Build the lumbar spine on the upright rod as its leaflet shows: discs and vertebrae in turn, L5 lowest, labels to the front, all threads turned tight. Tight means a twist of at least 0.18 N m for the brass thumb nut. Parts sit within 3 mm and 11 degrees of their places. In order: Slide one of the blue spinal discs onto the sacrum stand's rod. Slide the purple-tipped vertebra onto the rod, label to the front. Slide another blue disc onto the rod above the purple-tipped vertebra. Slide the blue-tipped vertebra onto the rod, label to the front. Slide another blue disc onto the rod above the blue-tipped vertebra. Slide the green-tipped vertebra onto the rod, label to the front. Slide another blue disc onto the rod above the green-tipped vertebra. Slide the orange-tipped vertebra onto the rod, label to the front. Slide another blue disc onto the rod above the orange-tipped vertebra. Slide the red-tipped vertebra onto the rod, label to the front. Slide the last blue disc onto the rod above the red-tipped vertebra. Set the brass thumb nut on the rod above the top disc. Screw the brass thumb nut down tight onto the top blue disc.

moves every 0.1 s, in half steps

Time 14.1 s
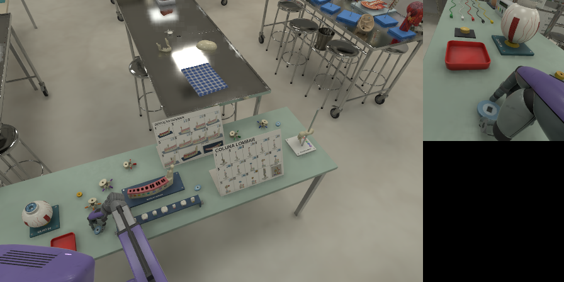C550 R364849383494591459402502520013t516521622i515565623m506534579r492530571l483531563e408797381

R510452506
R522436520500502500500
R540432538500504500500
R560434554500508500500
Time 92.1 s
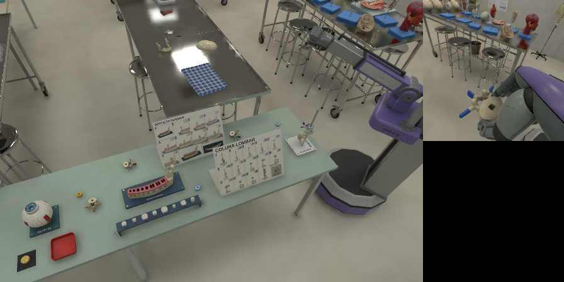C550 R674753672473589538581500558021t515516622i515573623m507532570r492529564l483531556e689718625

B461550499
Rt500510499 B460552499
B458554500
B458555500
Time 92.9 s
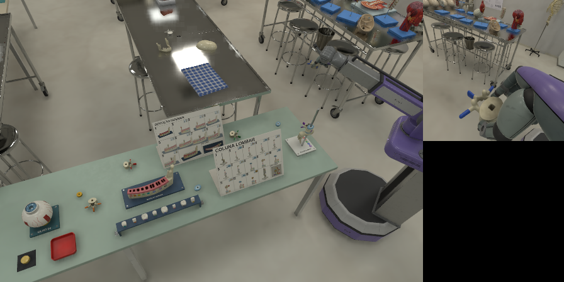C550 R677753619474589538582499558021t515516622i515572623m507532570r492529564l483531556e691718568

B456556500
B456556499
B458555499
B459553500
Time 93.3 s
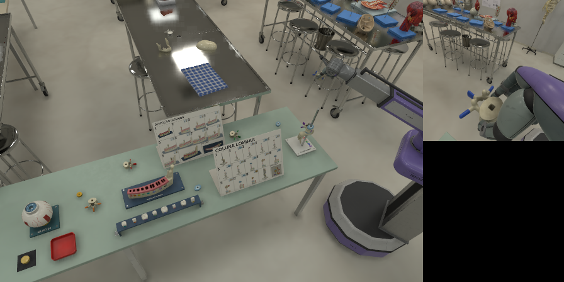C550 R678753586474588538582499558021t515516622i515572623m507532570r492529564l483531556e693718539

B460552500
B462549500
B464547499
B465545499
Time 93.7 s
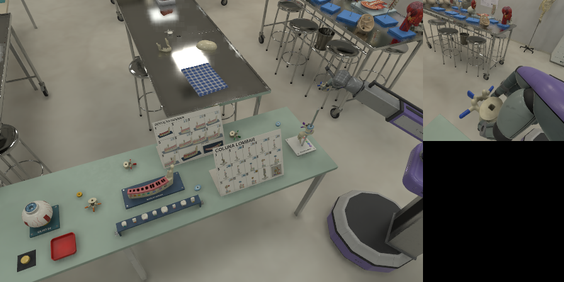C550 R679753560474589538582499558021t515516622i515572623m507532570r492529564l483531556e694718513

B467542500
B470538500
B472537500
B475533500
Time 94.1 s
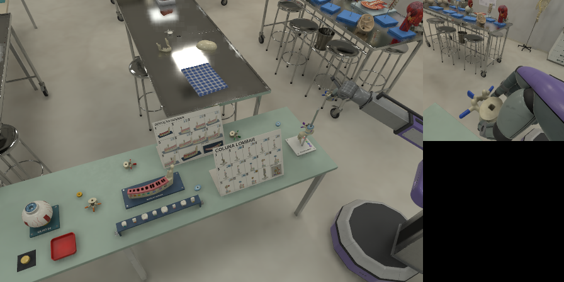C550 R680753539474588538582499558021t515516622i515572623m507532570r492529564l483531556e694718493

B478529500
B481524499
B484521500
B487517500
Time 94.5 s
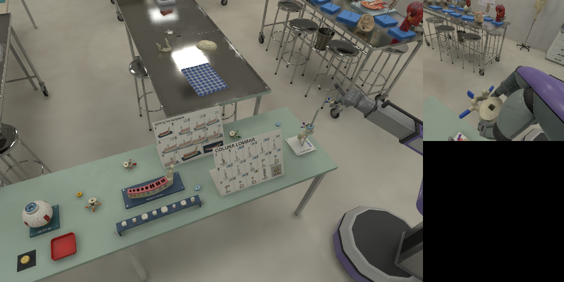C550 R680753526474588538582499558021t515516622i515572623m507532570r492529564l483531556e695718479

B490513500
B494508500
B497504500
hold
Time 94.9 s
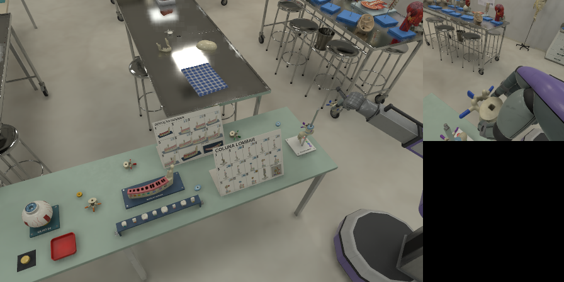C550 R680753521474588538582499558021t515516622i515572623m507532570r492529564l483531556e695718474

hold
Rt499510498
hold
hold
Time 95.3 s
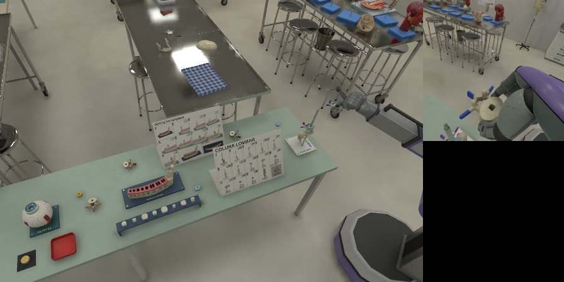C550 R680753521474589538582499558021t514516622i515572623m507532570r492529564l483531556e695718474

R494498505500498500500
R483500511501496502500
R463502519502492504500
R448504525502488504500t502510499
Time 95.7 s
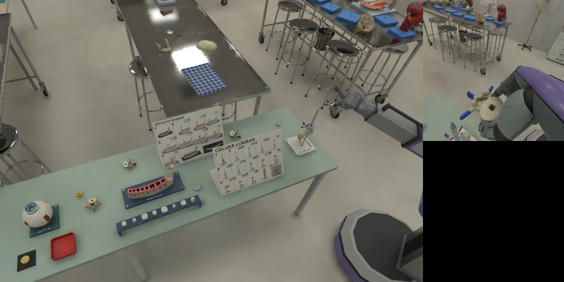C550 R677753523472588538580500560021t513516622i515572623m507532570r492529564l483531556e693719475

R439506530502486504500
R440508531503486505500t502513498i502488498
R450512526503490505500t502515497i502486498
R465512518502492504500t501518496i502484497
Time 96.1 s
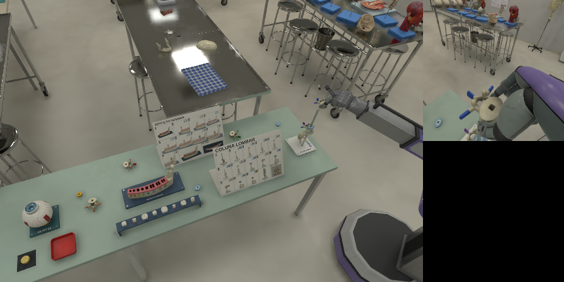C550 R665755529467587537575501566021t514516622i516572623m507532570r492529564l483531556e685720480

R482512509t502520496i502482497
R496508505t501513498i501489499
R503504501501500502500t501510498i501491499
hold
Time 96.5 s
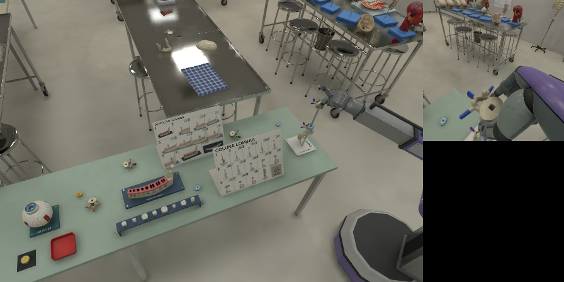C550 R662757530466587536574501567021t514516622i515572623m507532570r492529564l483531556e683722481

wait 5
R504498500
hold
hold
R504496500
hold
Rt502511499i500492499
R502500499
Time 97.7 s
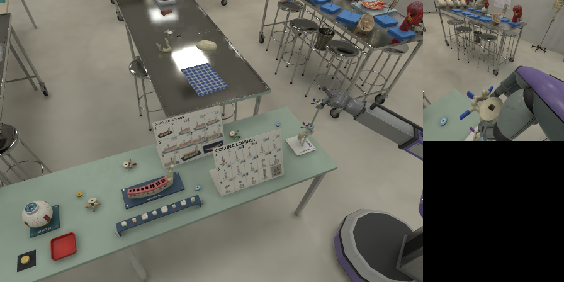C550 R663757530466586537574501567021t514516622i515572623m507532570r492529564l483531556e684722481

R502502499
R502506499
R503510501
R503516501
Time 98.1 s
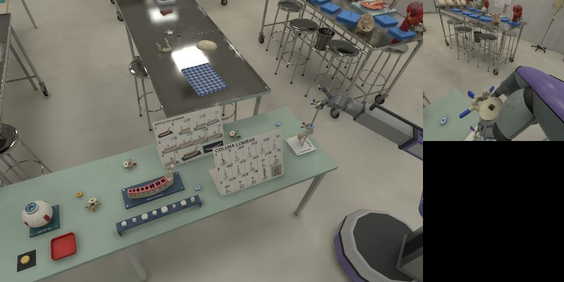C550 R662759530466586537574501567021t515516623i515572623m507532570r492529564l483531556e684724481

R504520500
R504526500
R504534500
R503550501
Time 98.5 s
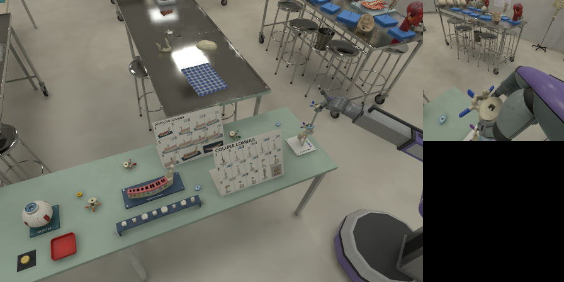C550 R662764530466586537574501567021t516516623i515572623m507532570r492529564l483531556e684728480

R502566499
R502576499t500512497i502488498
R504580498t500515497i502486498
R504582500t500517496i502483497
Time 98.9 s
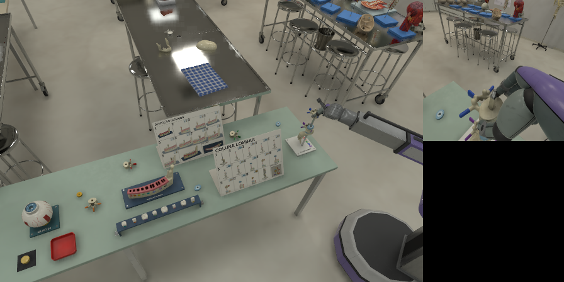C550 R662778530466586537574501567020t516516622i515572623m507532570r492529564l483531556e684740480

R504580500t500519496i502482497
R504574498t500521495i502479496
R504566498t501522495
R504548498i503479495
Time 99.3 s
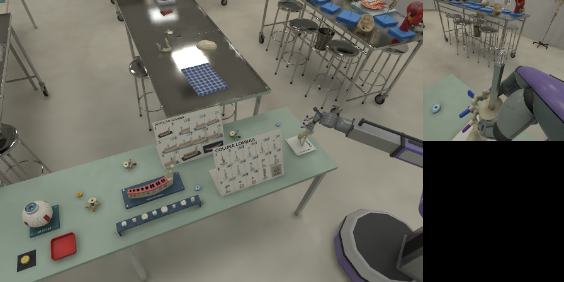C550 R662793530466586537574501567020t515517622i515572623m507532570r492529564l483531556e684753480

R504528498
R504512498t500511498i501489498r500500499
R504504498t500501500i499501500r500500501
R504500498t500499500r499500500
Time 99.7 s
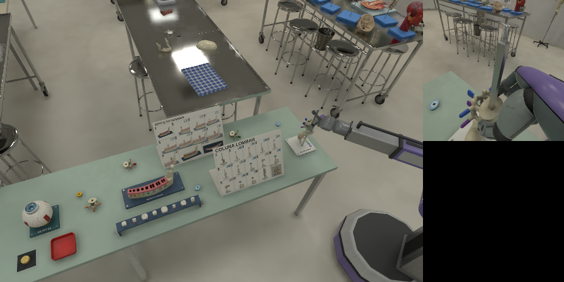C550 R662797530466586537574501567021t516516622i515572623m507532570r492529564l483531556e684757480

Ri500501500r499500500
Rt499499500r500500499
Ri500501500
Rt500495500i500505500m500500501r501500500l500500501
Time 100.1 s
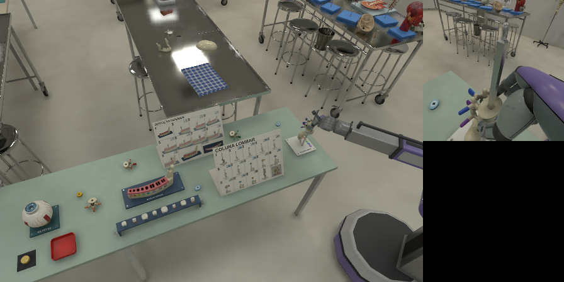C550 R662798529466586537574501567023t515515622i515574623m507532570r492529564l483531556e685757480

Rt500493500i500511500m500501508r500500503l500500502
Rt500492500i500512500m500501511r499501510l499500507
Rt500496500i500508500m499503513l500500510
Rr499502509l499501507
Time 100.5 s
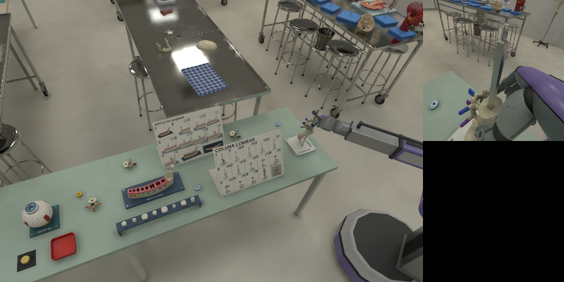C550 R662797529466586537574501567036t515508623i515585623m507533578r492529570l482531560e685757480

R503494501t500501500m499503506r499502505l500501507
R503486501r500501503l500501505
R508470494m500501502r500501502l500501505
R519456484l500501502
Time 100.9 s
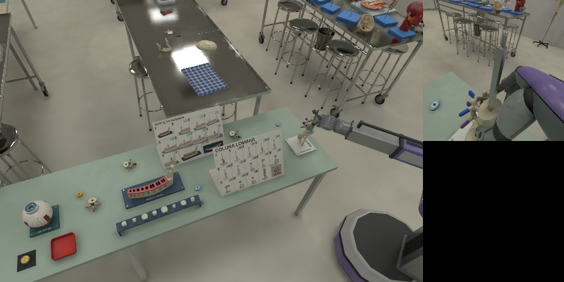C550 R663795529466586537574501567038t515508622i515587623m506536586r491531578l482532569e685755480

R533448467500496500500m500500501l500500502
R544446450500490500500l500500501
R552450435500480500500t500502499i500498500
R556456426500472500500t500503499i500495500
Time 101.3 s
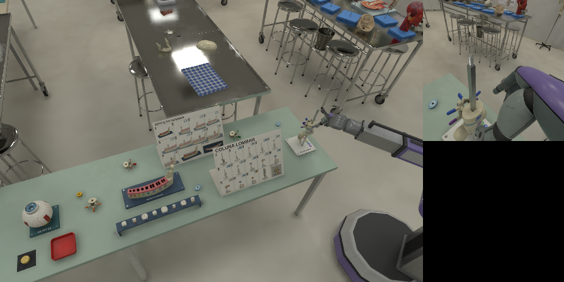C550 R668787522464586535571501570038t515508622i515587623m506536586r491532578l482532570e694747472

R558460420500464500500t500509499i500489501m500499497r500499496l501500498
R559462418499460498500t499500500i499500500m500500501r500500499l500500501
R558464420499460498500t500499500l500500501
R552466423499462498500m500501502r500500501
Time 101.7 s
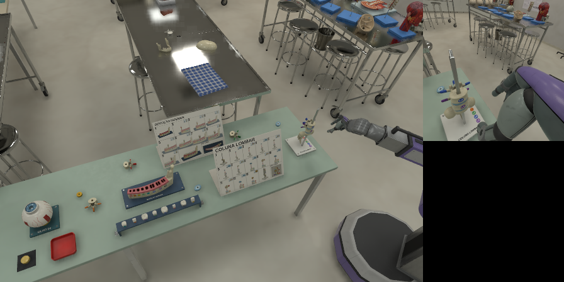C550 R679779505457587525550501587032t515512622i515582623m506536586r491532578l482532570e713742459

R544472437498468501500i500502500
R532480454498476501500
R520488474498486501500
R510494488
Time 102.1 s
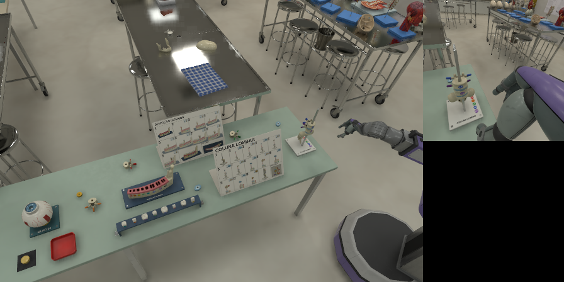C550 R686775494453587517535501594034t515511622i515584623m506536587r491532578l482532571e726739452

hold
hold
R501498502
hold
hold
hold
R501500502
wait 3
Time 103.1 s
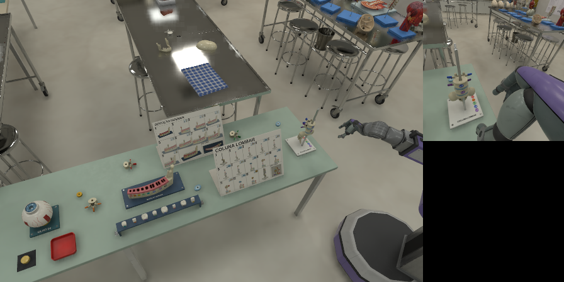C550 R686774494453587516534501594034t515511622i515584623m506536587r491532578l482532571e726739451

B501499500
B504494500
B508487500
B512480500
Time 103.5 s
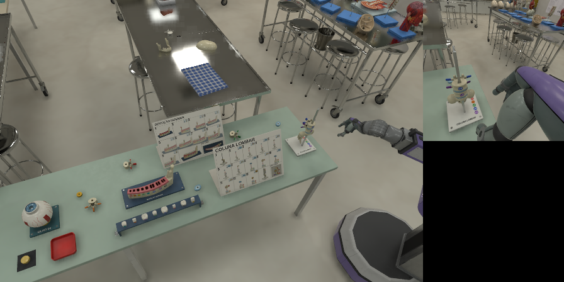C550 R686774498453587516534501594034t515511622i515584623m506536587r491532578l482532571e726739455

B516474499
B521467499
B525461499
B527456499
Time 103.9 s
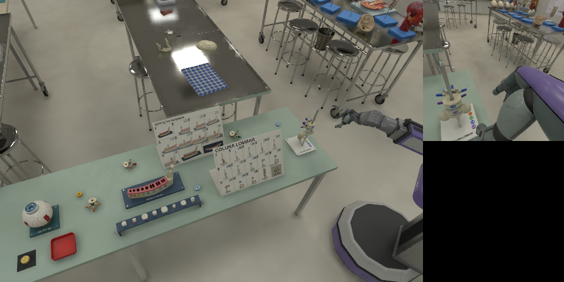C550 R687774515453587516535501594034t515511622i515584623m506536587r491532578l482532571e727739470

B530450499
B533447499
B536442499
B538440499
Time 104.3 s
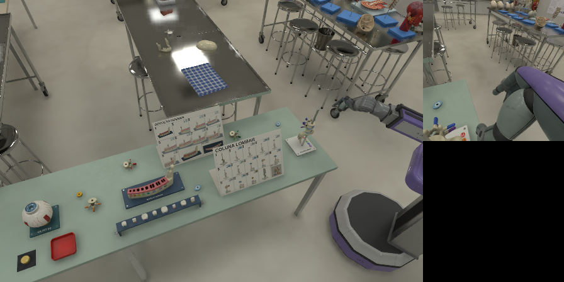C550 R689774538453587516535501594034t515511622i515584623m506536587r491532578l482532571e729739496

B539438499
B540436499
B539436499
B539437499
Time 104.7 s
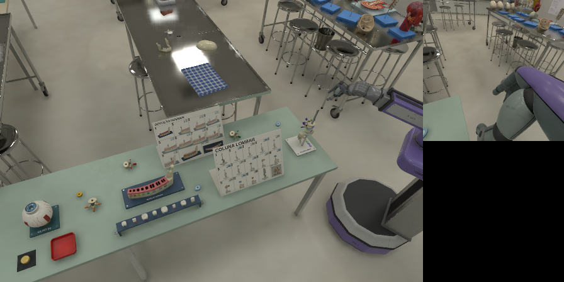C550 R692775574453587516535501594034t515511622i515584623m506536587r491532578l482532571e732739527

B539438498
B538439499
B536443499
B533446499
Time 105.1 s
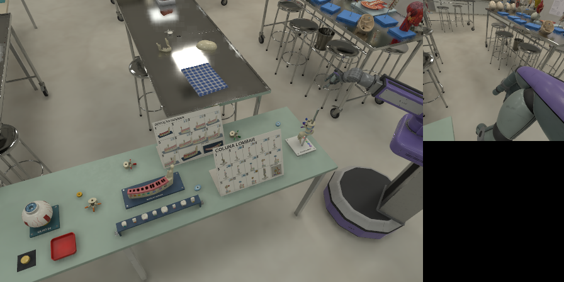C550 R695774603453587517536501593034t515511622i515584623m506536587r491532578l482532571e734739556

B531449499
B528455499
B525460499
B522466499
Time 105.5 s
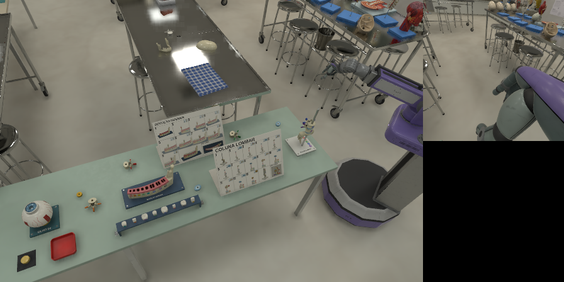C550 R697775625453587517536501593034t515511622i515584623m506536587r491532578l482532571e736739579

B517472499
B513479500
B509486500
B505493500
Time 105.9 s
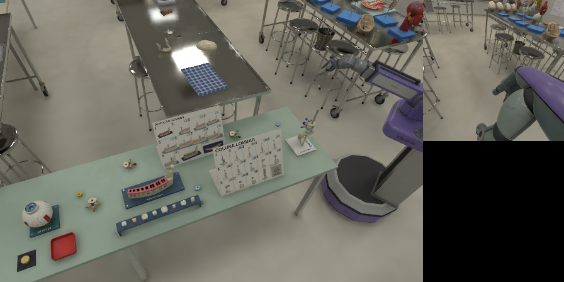C550 R697775634453587517536501593034t515511622i515584623m506536587r491532578l482532571e737739590

hold
hold
hold
hold
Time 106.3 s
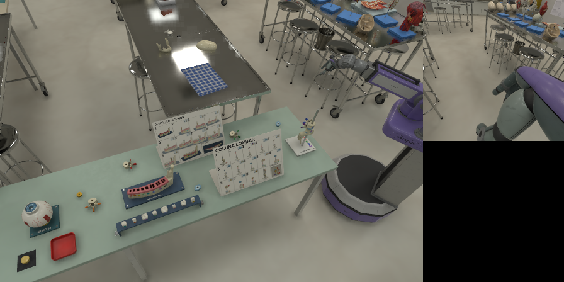C550 R697774634453587517536501593034t515511622i515584623m506536587r491532578l482532571e737739591

R494506497500494500500
R485516488500488500500
R466532475500478500500
R452546464500470500500
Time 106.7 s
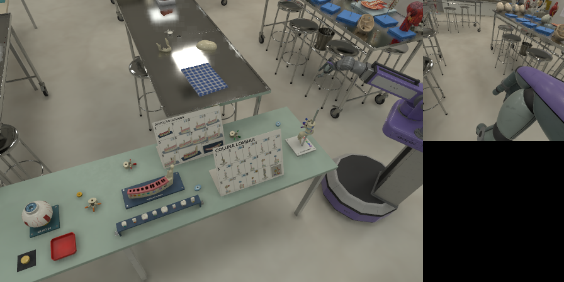C550 R693779631452587512527501596034t515511622i515584623m506536587r491532578l482532571e736741590

R442554458499462498500
R436560455497458499500
R435560453498458501500
R434560451498458501500
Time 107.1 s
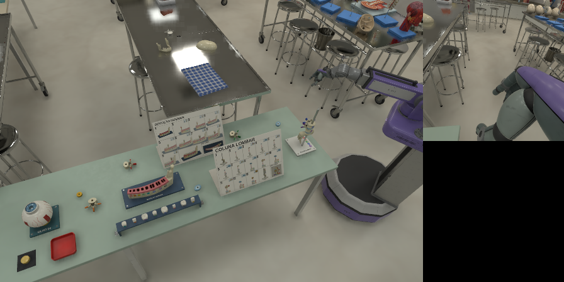C550 R680790622451587499501501600034t515511622i515584623m506536587r491532578l482532571e732750588

R434560451500458500500
R432562452500456500500
R432562452500456500500
R433560454498456501500
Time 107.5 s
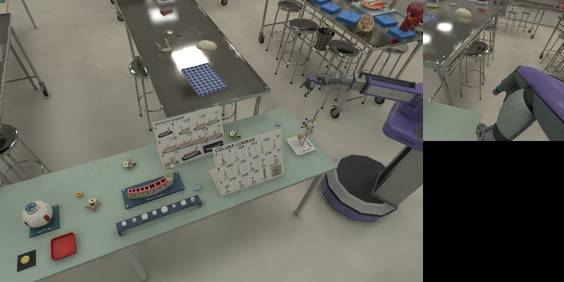C550 R667802612454588486473501596034t515511622i515584623m506536587r491532578l482532571e726760587

R433560454498456501500
R433560454498456501500
R436558455500458500500
R438554458500458500500
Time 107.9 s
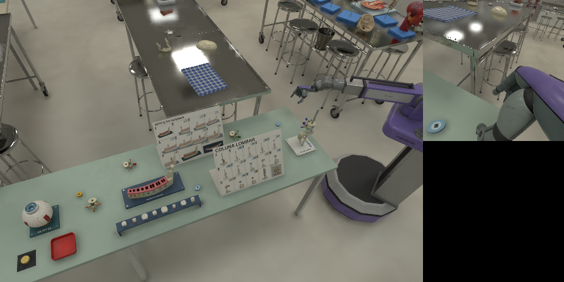C550 R654814603460588474448502585034t515511622i515584623m506536587r491532578l482532571e717769588

R444548462500458500500
R451540467500456500500
R456538471500456500500
R457536473500456500500
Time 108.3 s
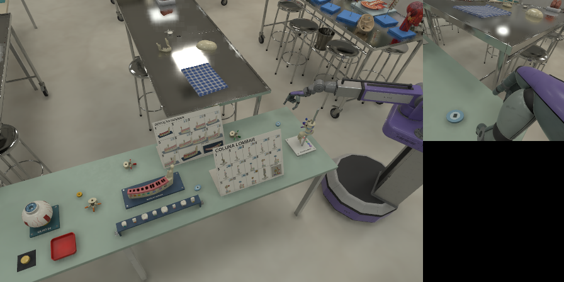C550 R645823596470589465426502567034t515511622i515584623m506536587r491532578l482532571e708776591

R459534474499460498500
R465530476500462500500
R472522481498470501500
R482514487498480501500
